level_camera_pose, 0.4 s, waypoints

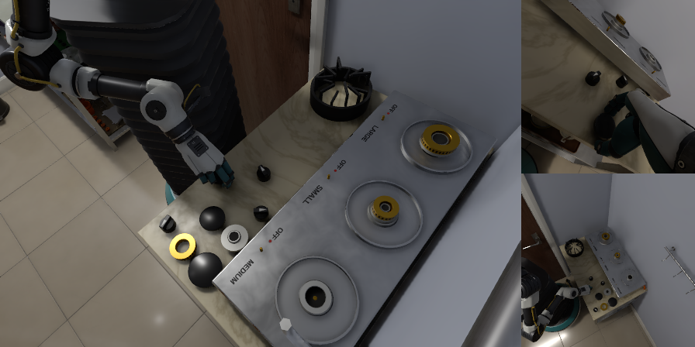R -175 668 424, 1 100 -1, 73 -1 -68, 57, tips 15 11 125, 24 83 126, 6 82 126, -10 40 66, -22 39 60. Base. Camera 683, -8 84 53, 100 9 0
R456667356501600499573499432057t500500500i500500500m500500500r500500500l500500500 B500500500

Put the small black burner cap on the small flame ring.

R456667356501600499573499432041t501512499i499493499m500493498r500500497l501500498
